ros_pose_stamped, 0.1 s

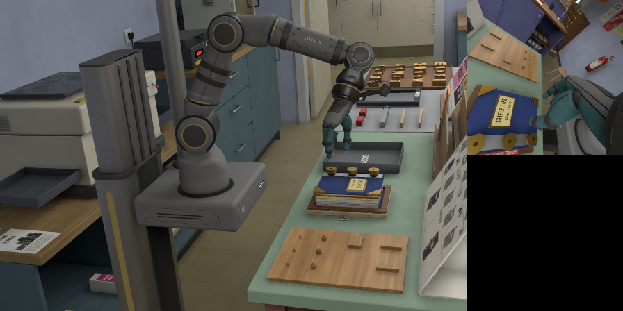R 424 -55 136, 2 0 -100, -51 -86 -1, 29, tips 13 11 105, 13 67 105, 5 36 63. Base. Camera 635 -1274 588, -34 88 -34, 94 32 -10
pose: {position: {x: 0.4241, y: -0.0552, z: 0.1356}, orientation: {x: -0.964, y: 0.267, z: -0.007, w: 0.003}}
gripper: {position: 0.0286}
thumb: {thumb_x: 0.0130, thumb_y: 0.0108, thumb_z: 0.1047}
index: {index_x: 0.0130, index_y: 0.0675, index_z: 0.1053}
middle: {middle_x: 0.0050, middle_y: 0.0364, middle_z: 0.0627}
base: {forward: 0.0000, left: 0.0000, turn_left: 0.000}

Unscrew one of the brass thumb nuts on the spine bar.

pose: {position: {x: 0.4007, y: -0.0163, z: 0.1153}, orientation: {x: -0.879, y: 0.477, z: -0.002, w: 0.002}}
gripper: {position: 0.0288}
thumb: {thumb_x: 0.0131, thumb_y: 0.0106, thumb_z: 0.1047}
index: {index_x: 0.0130, index_y: 0.0677, index_z: 0.1053}
middle: {middle_x: 0.0050, middle_y: 0.0371, middle_z: 0.0627}
base: {forward: 0.0000, left: 0.0001, turn_left: 0.000}
